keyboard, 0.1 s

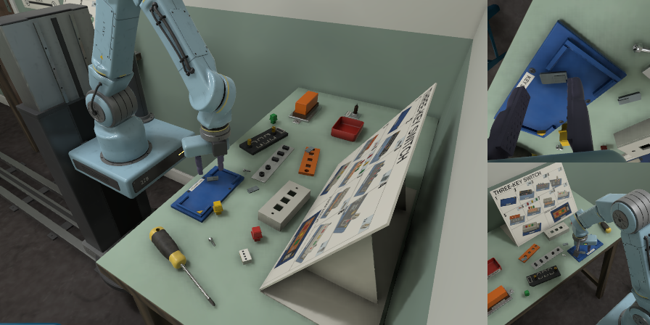R -73 470 606, -1 100 0, 95 0 30, 40. Camera 513, -1 61 80, 100 2 0

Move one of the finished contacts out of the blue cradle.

> f1 s1 e2
